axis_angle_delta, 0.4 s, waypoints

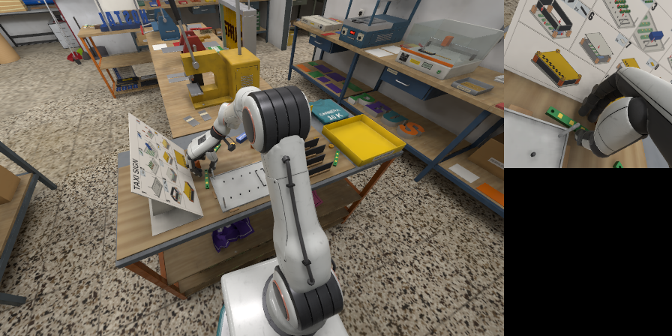R 622 172 49, 0 3 -100, 8 100 3, 24, tips 22 44 176, 34 90 178, 9 89 178, -14 57 94, -30 55 85. Base. Head -17 48. Camera 17 134 712, 63 -19 -75, -29 -96 0

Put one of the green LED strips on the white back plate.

position: 0.0 -0.1 -2.1; rotation: -0.09 0.35 -0.93 0.4; gripper: 2.5; thumb: 0.0 0.0 0.0; index: 0.0 0.0 0.0; middle: 0.0 0.0 0.0; ring: 0.0 0.0 0.0; little: 0.0 0.0 0.0
base: 0.0 0.0 0.0
